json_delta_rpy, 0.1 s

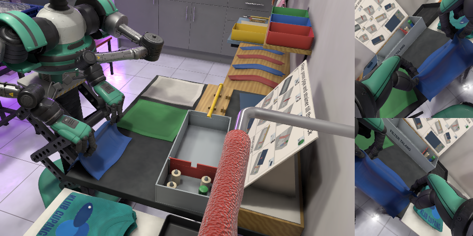R 394 -327 83, 0 1 -100, 95 32 1, 2, tips 16 39 122, 24 57 125, 6 56 124, -10 43 56, -22 42 51. L 367 -152 83, 0 -1 -100, -100 8 0, 2, tips 16 -37 123, 23 -55 125, 7 -54 125, -10 -43 56, -22 -42 51. Base. Camera 909 -796 664, -33 75 -57, 90 43 4

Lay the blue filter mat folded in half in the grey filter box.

{"right": {"position": {"x": 4.3, "y": 2.4, "z": 11.9}, "grip": 0.00}, "left": {"position": {"x": 4.5, "y": 2.4, "z": 11.7}, "grip": 0.00}}
